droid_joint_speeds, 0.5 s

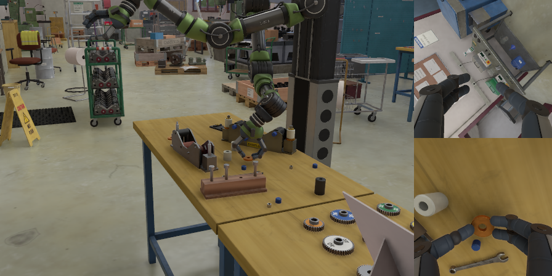R joints -70 32 52 -45 -88 -84, 360 279 25, 8 -4 -100, -92 38 -9, 25, tips 0 -22 130, 12 19 131, -12 21 131. L joints -16 66 60 -22 -94 -33, 900 32 515, 87 -27 -42, -15 67 -73, 45, tips 0 32 145, 12 -30 147, -12 -31 147. Torso joints 749. Base. Camera 1073 1641 595, -35 -89 -30, -93 37 0

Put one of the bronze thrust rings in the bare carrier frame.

[0.22, 0.06, 0.29, 0.05, 0.14, -0.67, 0.92, 0.000, 0.000, 0.000, 0.000, 0.000, 0.000, 0.000, 0.000, 0.000, 0.38, -0.05, 0.14, 0.33, -0.29, -0.62, 0.57, 0.000, 0.002, 0.000, 0.000, -0.002, 0.000, 0.000, 0.000, 0.000, 0.000, 0.000, 0.000, 0.000]
